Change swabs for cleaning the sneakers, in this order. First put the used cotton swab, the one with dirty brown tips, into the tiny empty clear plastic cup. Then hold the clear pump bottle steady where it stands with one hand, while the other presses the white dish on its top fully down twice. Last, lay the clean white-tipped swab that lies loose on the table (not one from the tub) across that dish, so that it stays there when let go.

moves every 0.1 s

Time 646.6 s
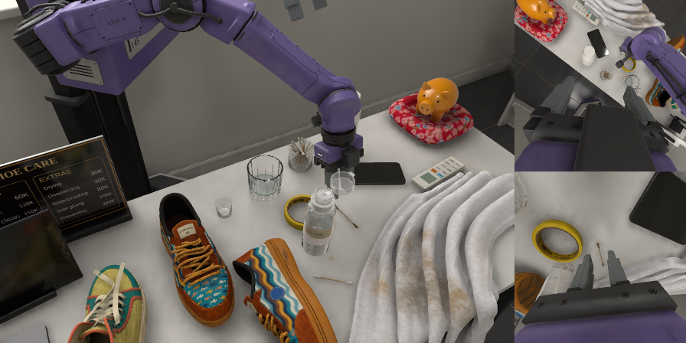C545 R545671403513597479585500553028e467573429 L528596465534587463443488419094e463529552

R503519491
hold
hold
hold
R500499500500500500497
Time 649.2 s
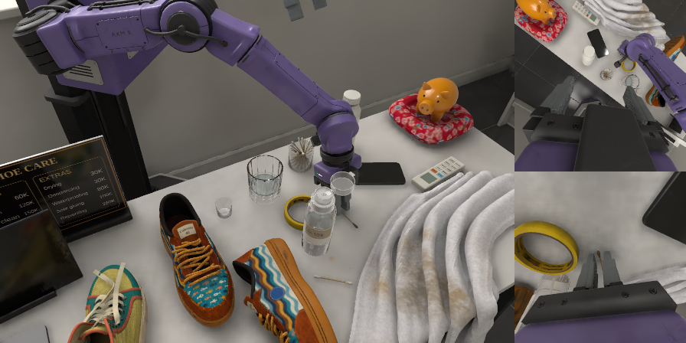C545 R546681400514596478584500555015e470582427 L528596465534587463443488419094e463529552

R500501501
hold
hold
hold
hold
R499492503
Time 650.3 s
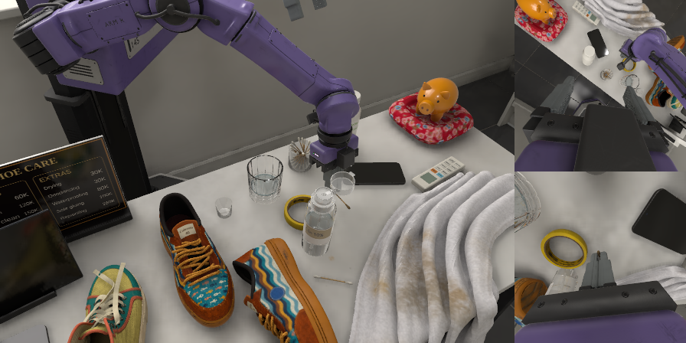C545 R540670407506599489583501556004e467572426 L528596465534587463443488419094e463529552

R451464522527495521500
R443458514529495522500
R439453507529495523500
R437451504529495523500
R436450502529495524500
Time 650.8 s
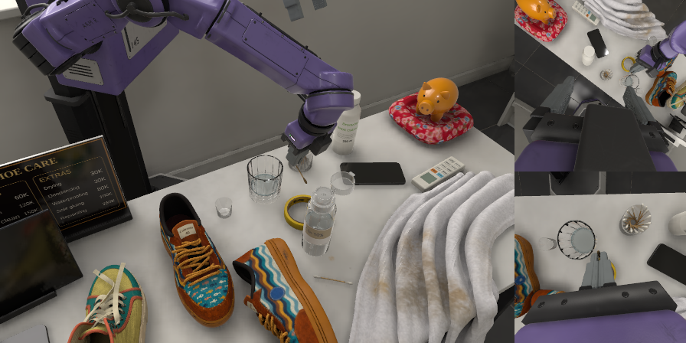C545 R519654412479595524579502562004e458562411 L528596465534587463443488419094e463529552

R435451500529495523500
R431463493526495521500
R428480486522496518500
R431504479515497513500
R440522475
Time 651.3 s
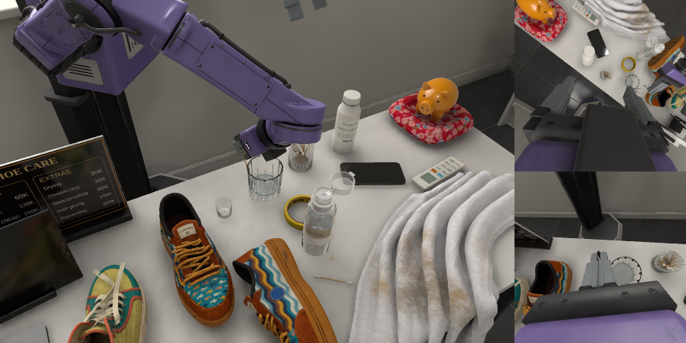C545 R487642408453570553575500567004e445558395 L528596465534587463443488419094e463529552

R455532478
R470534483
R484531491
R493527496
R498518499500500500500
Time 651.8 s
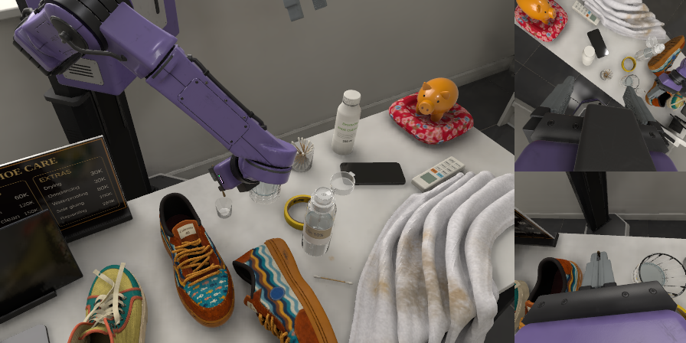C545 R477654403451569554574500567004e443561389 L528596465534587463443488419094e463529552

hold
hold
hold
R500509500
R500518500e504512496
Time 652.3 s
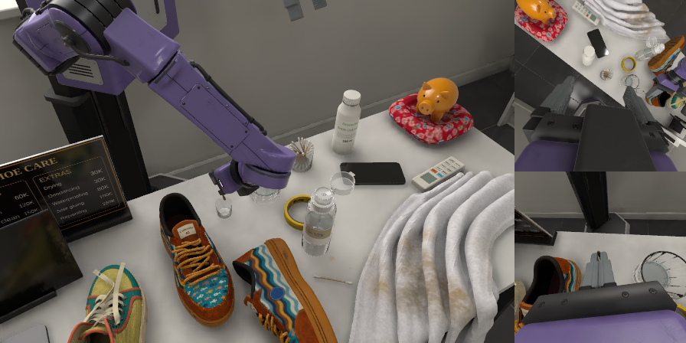C545 R477657403451569554574500567004e443563389 L528596465534587463443488419094e463529552

R499526500
R500528499
R500523500
R500517500
hold
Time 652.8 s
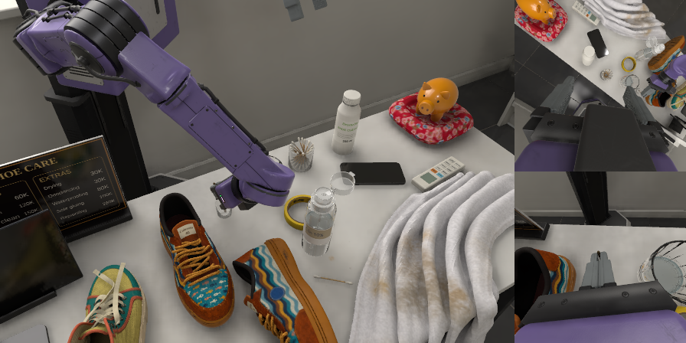C545 R477667403451568554574500567004e447569388 L528596465534587463443488419094e463529552

R500504500500500499514
hold
R499500500500500500500
hold
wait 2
R500494500 L501503491500500500493
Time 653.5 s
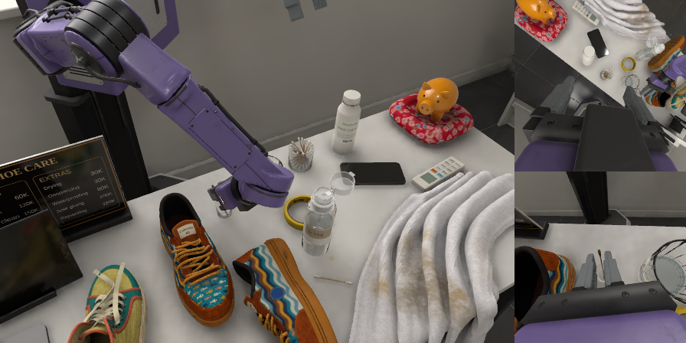C545 R477668402451569554574500567018e447570388 L528596465534587463443488419094e463529552

R500488500 L502507480499500499478
R500480500 L503513463499501499500
R502475498500501500512 L505518450498501498481
R508472492500507500500 L506522438498502497500
R517471485501515500521 L506524431497503496480
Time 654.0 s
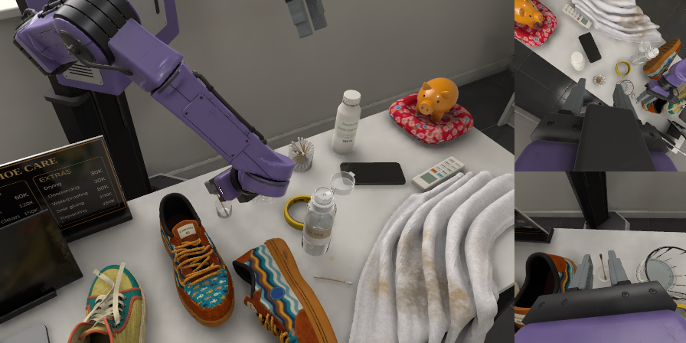C545 R477660402452569555575500566030e444565388 L529601450535585462442488419053e466532539

R526473476501524500500 L505525428495504494500
R530476472502528500500 L504523431494504493500e510525450
R523484478502521500500 L502516452495503494500e513520471
R512491488501511500500 L500508475e519514493
R503498498 Le523510510
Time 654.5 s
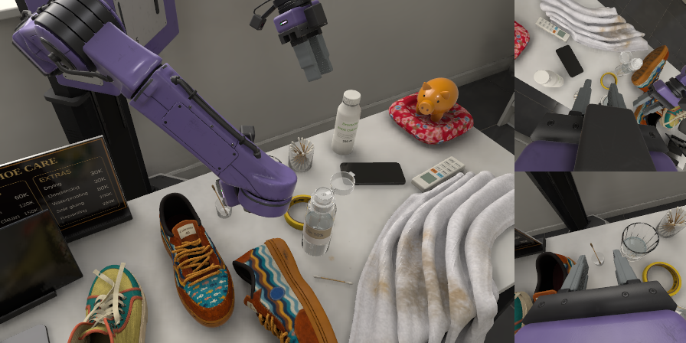C545 R487651392471568568592499540047e440566384 L531610425539581456438488423033e472541521

R501499502 Le526510516
Le527513516
R503498498500503500514 L501502494499501499480e525516511
R512491488501512500500 L502508473496503496500e518521491
R523482478501523500519 L502515453493505492469e509526472
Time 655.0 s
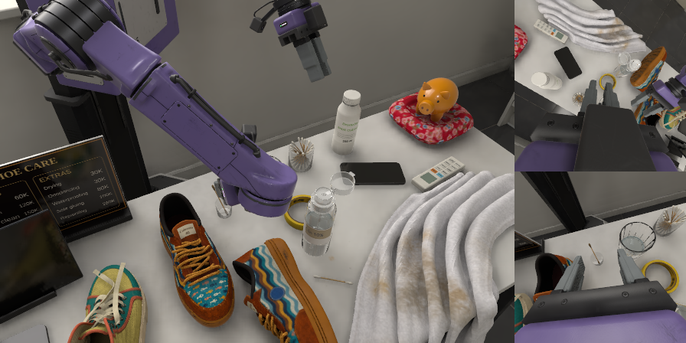C545 R488650392473568568592499538061e439566383 L531610424540580455437488423016e482547526

R530476471502531500500 L501519441491507489500e500527460
R529476470502531500500 L499518443491507488500e496525462
R520482480501522500500 L499511462493505492500e503521479
Le514519496
R503497500500503500500 L501500497e522520509
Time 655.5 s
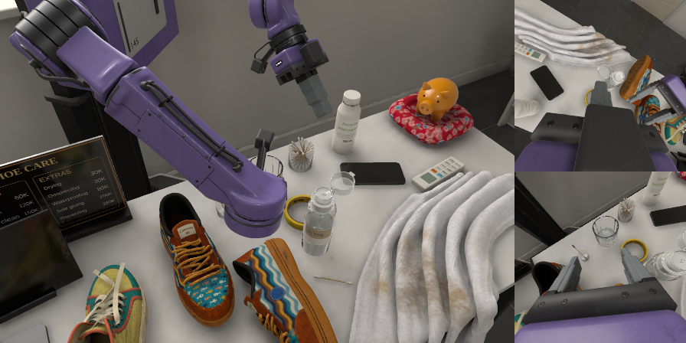C545 R498642382500567575600499500074e435566380 L531617403545569443429489430000e484558514

Le525524512
Le525528512
R503498495500504500512 L500502494498501498500e521529507
R513492487501514500500 L500505482495504494500e513528497
R524487479501525500500 L500507472492506490500e504525488
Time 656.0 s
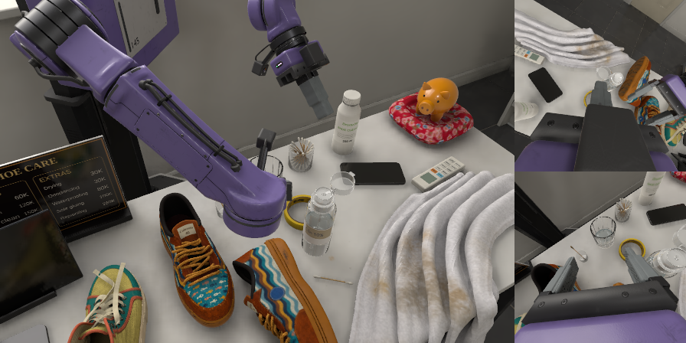C545 R500641381504566575600499495086e435566380 L531617402546566441428488431000e494569517

R531487475501531500500 L499509465490508487500e498521482
R533492473501533499500 L498509464489508486500
R533498475501533499500 L498508466489508486500
R532503477501532499500 L497508467489509486500
R530507482501528500500 L497507468489509487500
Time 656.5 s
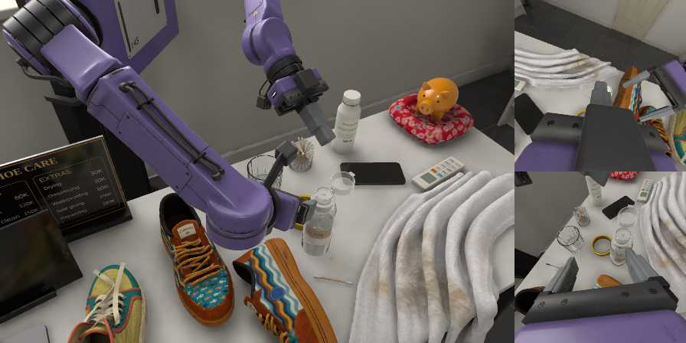C545 R513638370538565566587499451086e432565379 L531621387549547427419493441000e492577509

R526511488501522500500 L497508469489509487500
R522517498501514500500 L497510471489508488500
R518521506500508500500 L497513476491507490500
R514522511 L497517484
R510518511 L499517493497502497500
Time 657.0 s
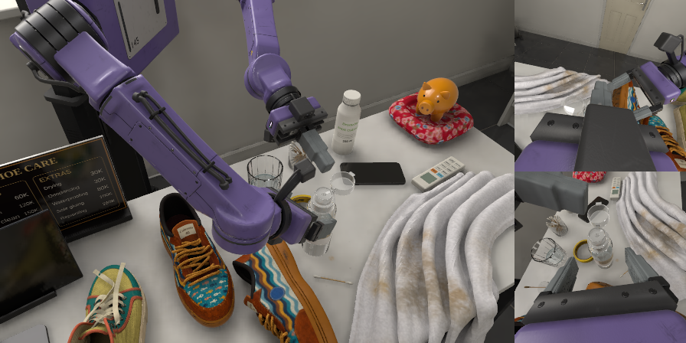C545 R523645369551564557575500433086e435567379 L530626376547529416413499451000e489590502

R505511508 L499512498
R502505504
L500501500500500499500
hold
hold
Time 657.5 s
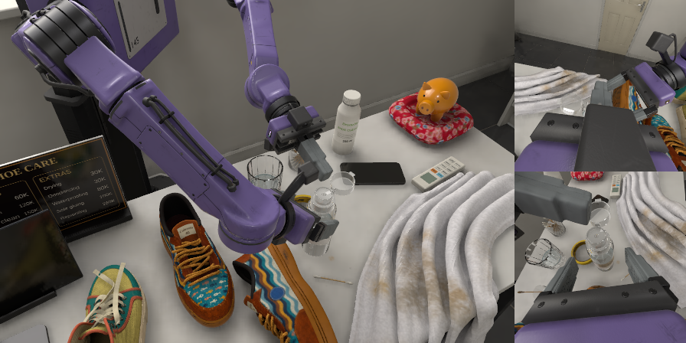C545 R524648371551564557574500433086e437569380 L529629375547528416413500451000e489593502

R505505505 L500505501
R509511510500500500495 L500509501
R514517515 L501513501
R516519516500500500497 L502514500
R514516515 L501515500
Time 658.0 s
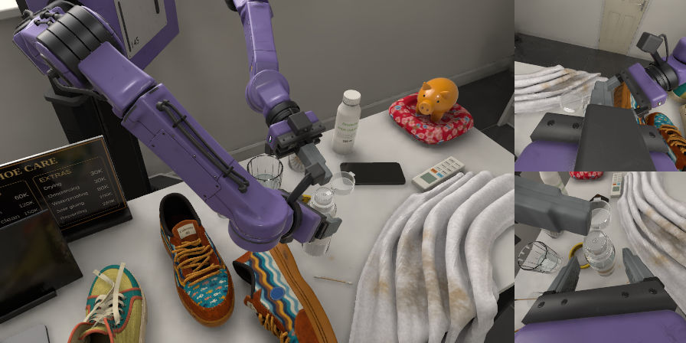C545 R528652375551564557575500433078e440572381 L530632376547528416413500451000e489596502

R510512511 L500514500
R506507507 L500509500
hold
hold
hold
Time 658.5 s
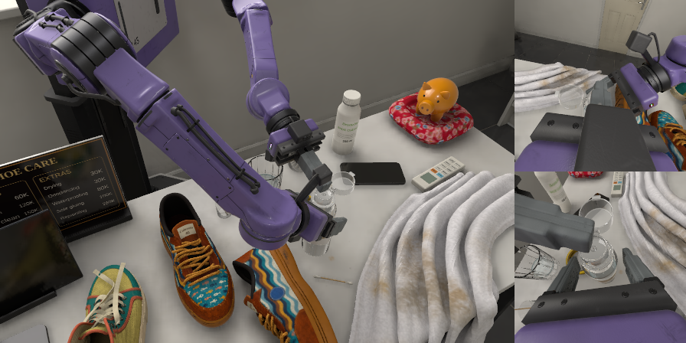C545 R531656378551564557575500433078e443574382 L530636375547528416413500451000e488599501

R500499500500500500474
hold
hold
hold
hold
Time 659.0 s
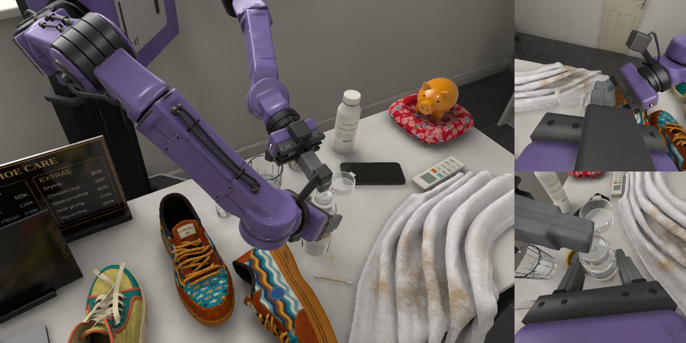C545 R531656378551564557575500433057e443574382 L530636375547528416413500451000e488599501

hold
L500504500
L500508500
L500511500
L500511501
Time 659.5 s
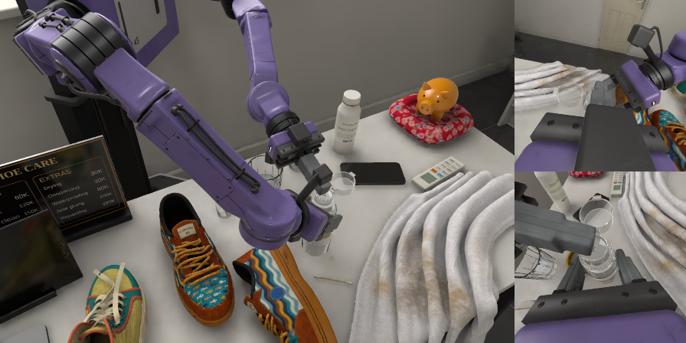C545 R531656378551564557575500433057e443574382 L530638375547528416413500452000e488600501

L500508501
L500505501
L500501500
L500497500
L500493500
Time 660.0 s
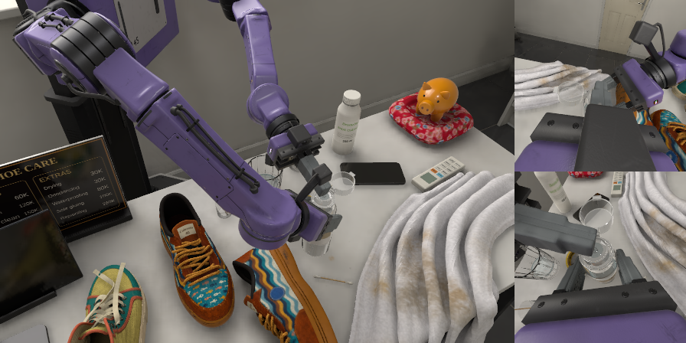C545 R531656378551564557574500433057e443574382 L530639375547527416413500451000e488601501

L500491500
L500493500
hold
L499502500
L500507501
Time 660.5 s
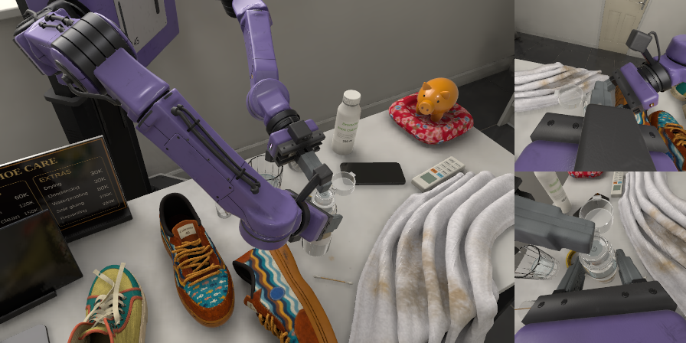C545 R531656378551564557575500433057e443574382 L530636375547528416413500451000e488599501

L500511501
L500511501
hold
hold
L500505500
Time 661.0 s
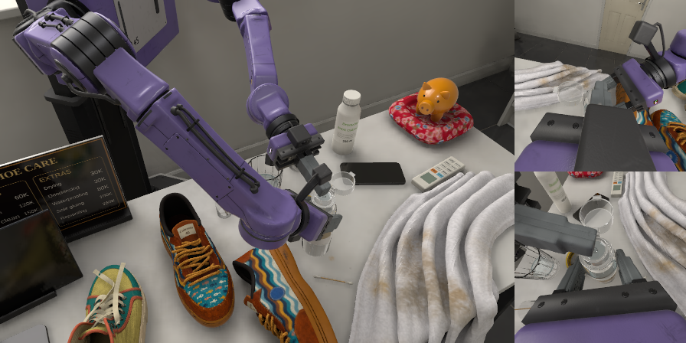C545 R531656378551565557574500433057e443574382 L530639375547527416413500451000e488602501

hold
hold
L499497500
L499488500
L499478501
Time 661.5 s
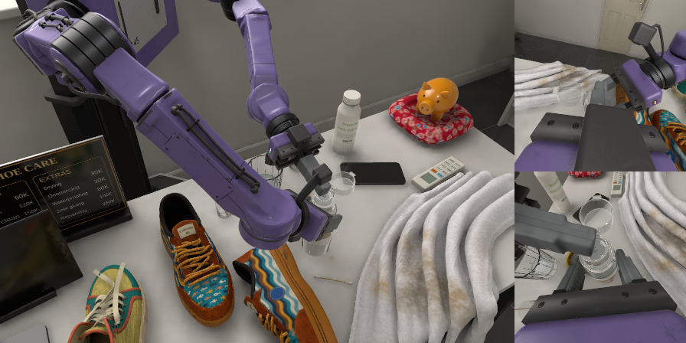C545 R531656378551564557575500433057e443574382 L530638375547527416413500451000e488601501

R499500500500500500531 L498473505
L493472519
R498499500 L488474535
R495494495 L482476550
R491487490 L478477559
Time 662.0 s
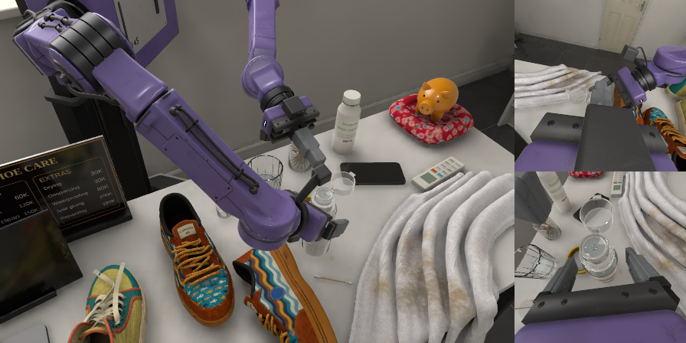C545 R531656377551564557575500433088e442573382 L527628382547528416413500451000e497590512

R485480482500501500500 L475477563
R482477477500504501483 L474477564
R483477471499510503500 L475478561
R488481468497517506473 L478480557
R498494464496523508500 L482484546
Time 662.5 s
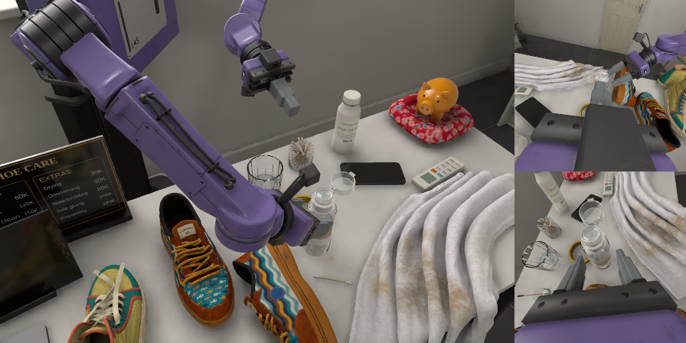C545 R524647367555566551568501426046e435566380 L516618411547528416413500452000e506580537

R510510462495527510482 L487488534
R525530466496527510500 L493493519
R537544473496525509500
R541544483496526509500
R540536490495528509500
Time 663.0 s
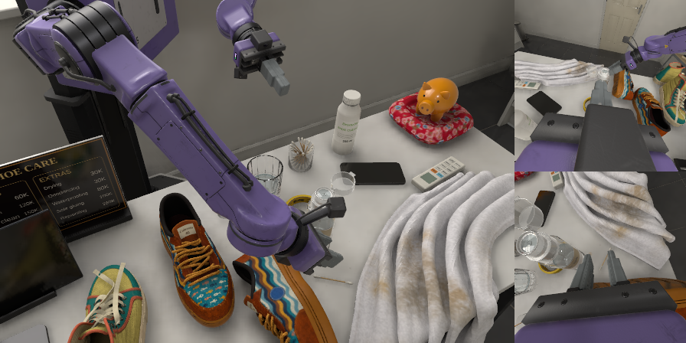C545 R532655354559576528539504408028e445572385 L513615420547528416413500451000e507578545

R533525495495529510500 L500500501
R528520499495527509500
R521522502496520506500
R515526504497513504500
R509528505498507502500
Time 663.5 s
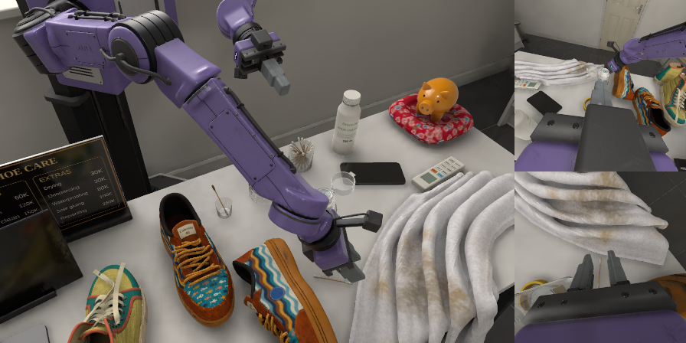C545 R545668353554584502501501400028e458579396 L513615420547528416413500451000e507578545

R505525505
R502517504
hold
hold
hold
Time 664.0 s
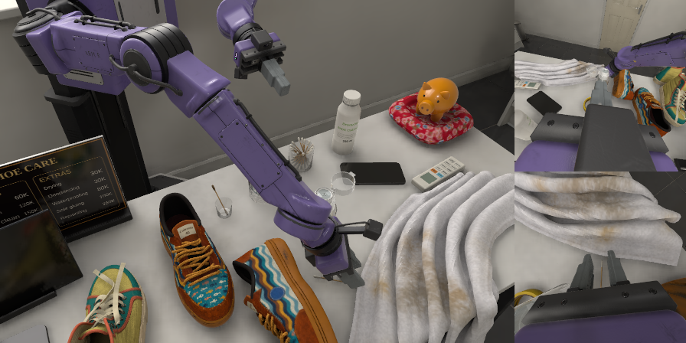C545 R546675354553585499498500400028e460584398 L513615420547528416413500451000e507578545

R501505500500499500492
R502509500500499500488
R503514500
R503514500500499500500
R502512501
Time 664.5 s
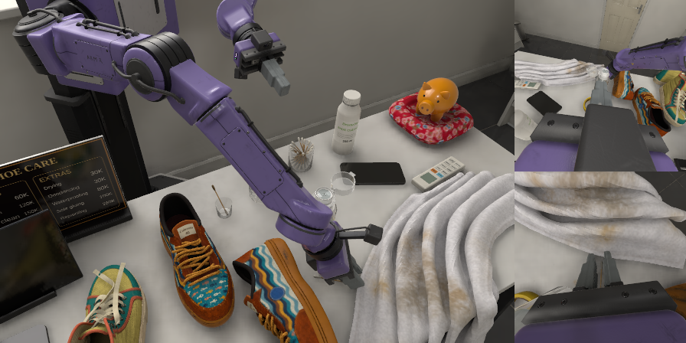C545 R547678354553585500499500400016e460588397 L513615420547528416413500451000e507578545

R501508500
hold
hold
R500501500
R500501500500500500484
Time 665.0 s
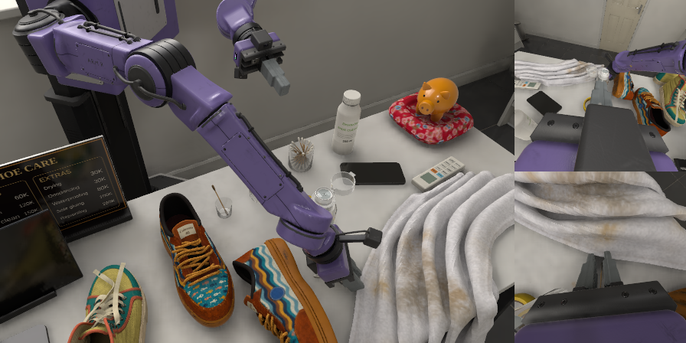C545 R547680354553585500500500400016e461590397 L513615420547528416413500451000e507578545

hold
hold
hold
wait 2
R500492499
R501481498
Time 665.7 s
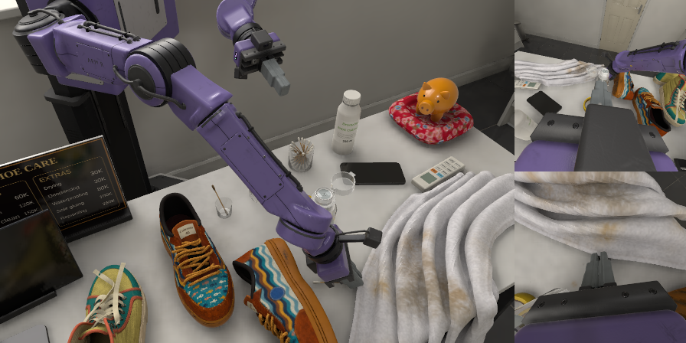C545 R547680354553585500500500400004e460590397 L513615420547528416413500451000e507578545

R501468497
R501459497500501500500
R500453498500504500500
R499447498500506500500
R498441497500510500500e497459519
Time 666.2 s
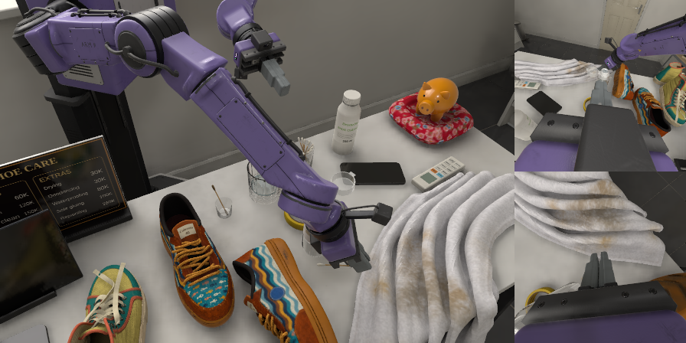C545 R547661353553584497495500400006e459578399 L513615420547528416413500451000e507578545

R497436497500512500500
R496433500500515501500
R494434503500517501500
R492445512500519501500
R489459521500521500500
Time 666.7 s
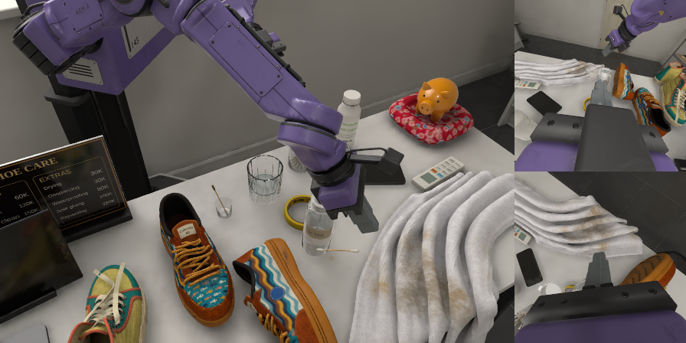C545 R545635354551585485472500404000e457560411 L513615420547528416413500451000e507578545

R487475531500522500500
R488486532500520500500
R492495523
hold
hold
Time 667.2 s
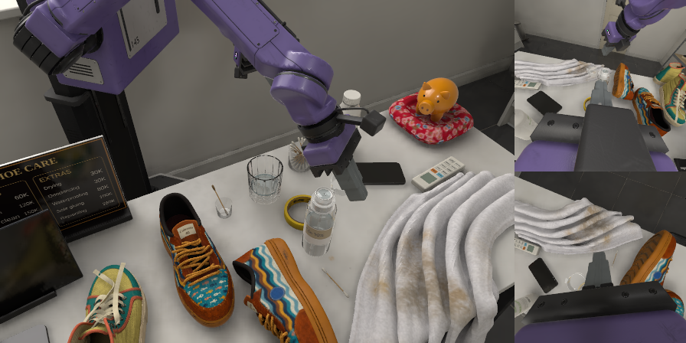C545 R541629364547584475453500412000e456552428 L513615421547528416413500451000e507578545

hold
hold
hold
R501504492500500501510
R502509481501501501522
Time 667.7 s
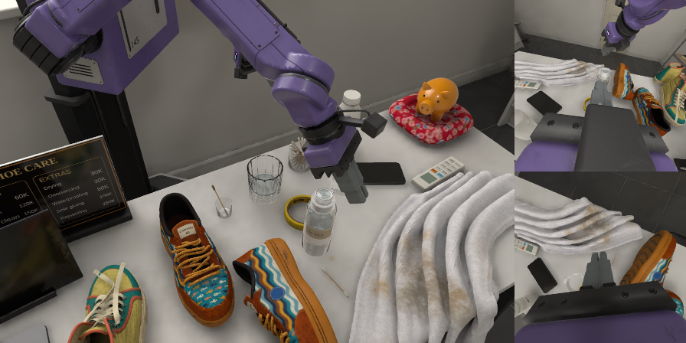C545 R541630362547585475453500412018e456553428 L513615421547528416413500451000e507578545

R504518466501501502500
R506525458502501502506
R506537460502501503500
R505548468502501504500
R503557481502502504500
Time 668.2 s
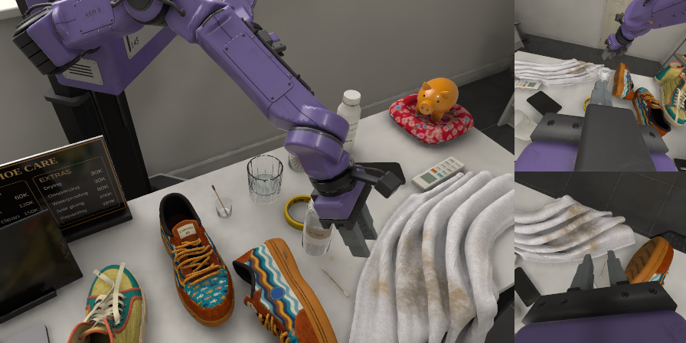C545 R543642348543587477452500412028e461566414 L513615420547528416413500451000e507578545

R501561491502502504500
R500556498501502503500
R499549501501501502500
R499540502
R499535502
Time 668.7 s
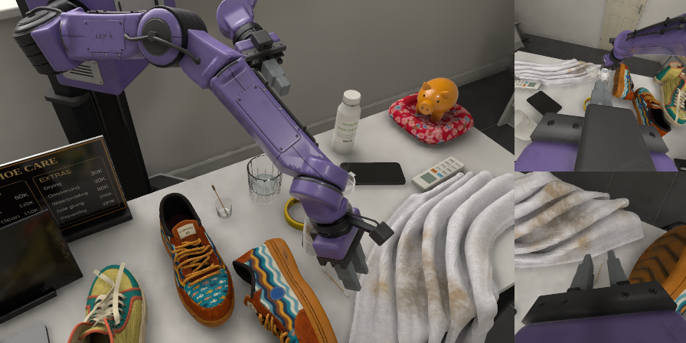C545 R543666346538590478450500413028e465581409 L513615420547528416413500451000e507578545

R499531502500500500500
R500526502
R500517501
R500509501
R500502500
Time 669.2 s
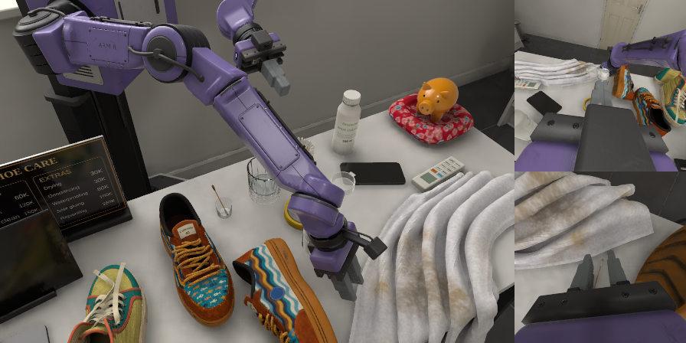C545 R543675347538590478450500413028e466587408 L513615420547528416413500451000e507578545

hold
hold
R501504499500500500493
R502509499500500500488
R503514498
R503514498
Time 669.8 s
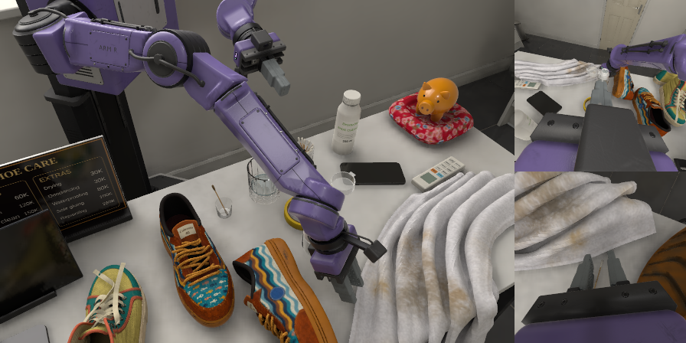C545 R544677346538590478450500413028e466590407 L513615420547528416413500451000e507578545

R502512498
R501508499
hold
hold
hold
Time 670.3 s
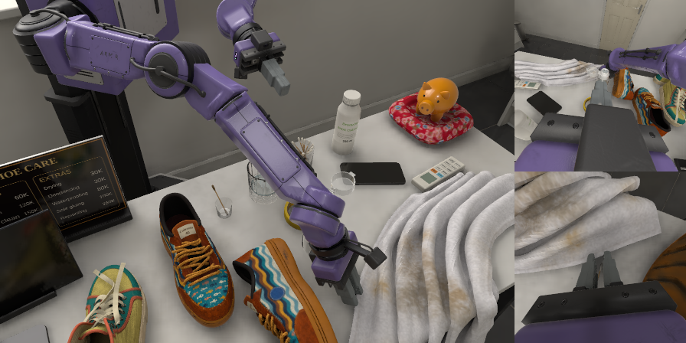C545 R545681346538590478450500413016e466594406 L513615420547528416413500451000e507578545

R500501501500500500484
hold
R500501500
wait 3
R500493500
R500483499
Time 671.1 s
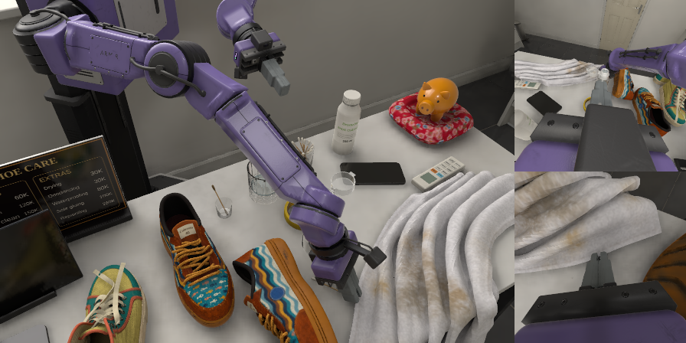C545 R544680346538590478450500413004e466594406 L513615420547528416413500451000e507578545

R501472499501500500500
R501464499
R500461500502500499500
R500458501503500498500
R500454503505501497500
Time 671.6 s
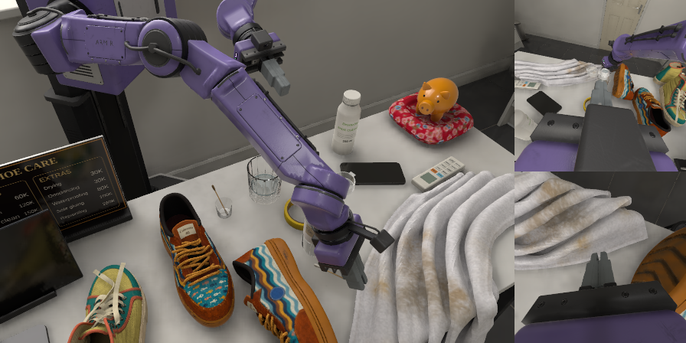C545 R545666346539590480450502413004e465583407 L513615420547528416413500451000e507578545

R500450505507501496500
R500446506508501496500
R499446507508501496500e489469502
R498447510508501496500e490470506
R497450515508501495500e490469512
